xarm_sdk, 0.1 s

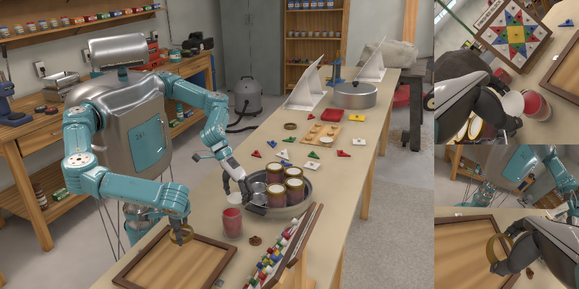R 499 -320 132, 0 1 -100, -49 87 1, 66, tips 15 6 125, 24 87 125, 6 87 125. L 581 -102 143, 0 0 -100, -96 27 0, 63, tips 15 -8 124, 24 -86 125, 7 -85 125. Base. Camera 1038 -963 818, -46 77 -44, 88 48 -8
right.set_servo_cartesian([499.5, -319.9, 132.2, 179.6, 0.2, -150.4])
right.set_gripper_position(580)
right.move_thumb(15.1, 6.3, 124.6)
right.move_index(23.9, 86.6, 125.3)
right.move_middle(5.8, 87.2, 125.2)
left.set_servo_cartesian([581.3, -102.2, 143.3, 180.0, 0.0, -105.6])
left.set_gripper_position(554)
left.move_thumb(15.0, -7.8, 124.3)
left.move_index(24.0, -85.6, 125.5)
left.move_middle(6.6, -85.1, 125.2)
base.move(0.0, 0.0, 0.0)

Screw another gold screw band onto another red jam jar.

right.set_servo_cartesian([499.5, -320.0, 132.1, 179.6, 0.2, -150.4])
right.set_gripper_position(451)
right.move_thumb(17.8, 43.1, 118.4)
right.move_index(22.3, 67.3, 123.2)
right.move_middle(5.5, 70.0, 122.2)
left.set_servo_cartesian([576.7, -119.9, 130.3, 180.1, 0.1, -105.5])
left.set_gripper_position(524)
left.move_thumb(15.0, -10.0, 124.3)
left.move_index(23.5, -85.2, 125.5)
left.move_middle(6.6, -83.8, 124.8)
